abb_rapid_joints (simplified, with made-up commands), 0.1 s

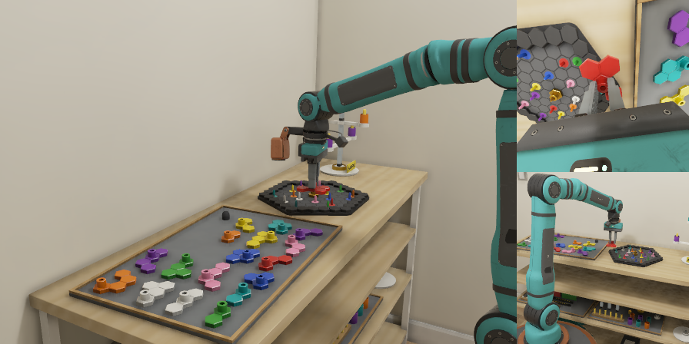R joints 36 2 109 1 69 -25, 541 -350 98, 1 1 -100, 21 98 1, 18. Camera 433 1058 511, 18 -95 -26, -98 -19 0
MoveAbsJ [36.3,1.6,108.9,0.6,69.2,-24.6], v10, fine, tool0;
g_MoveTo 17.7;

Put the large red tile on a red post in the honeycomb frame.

MoveAbsJ [41.7,2.3,108.8,-0.1,68.8,-25.7], v400, fine, tool0;
g_MoveTo 0.0;
